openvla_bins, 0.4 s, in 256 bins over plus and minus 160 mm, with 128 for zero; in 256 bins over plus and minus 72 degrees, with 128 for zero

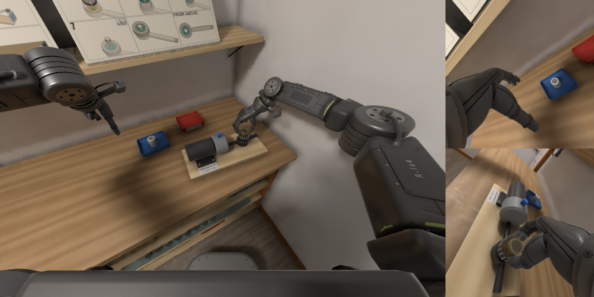R 94 -79 643, 1 64 77, -100 4 -1, 45, tips 13 11 105, 21 68 105, 5 68 105, -8 35 47, -18 35 43. L -335 -77 450, 0 64 77, 63 60 -50, 81, tips 13 11 103, 20 -89 104, 5 -90 105, -8 -34 56, -18 -33 50. Base. Head 0 50. Camera 545, 0 -64 -77

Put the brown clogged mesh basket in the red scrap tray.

128 127 127 128 120 119 94 127 128 127 128 128 128 128 128 128 127 129 127 128 128 128 128 128 128 128 128 128 255 128 128 128 128 128 128 128 128 128 128 128 128 128 128 128 128 128 128 128 128
